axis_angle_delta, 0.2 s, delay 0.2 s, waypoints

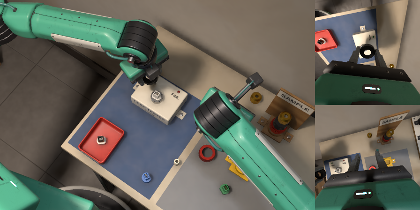R 488 -354 200, 50 -16 -85, -31 -95 0, 48. L 520 -123 144, 11 -6 -99, 81 -57 13, 45. Camera 76 -312 1152, 34 13 -93, 34 -94 0

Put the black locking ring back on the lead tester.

right position: 0.1 -3.8 1.6; rotation: 0.09 0.05 -0.99 1.0
left position: -1.7 -2.8 -4.5; rotation: 0.50 0.86 -0.07 7.3; gripper: 3.3
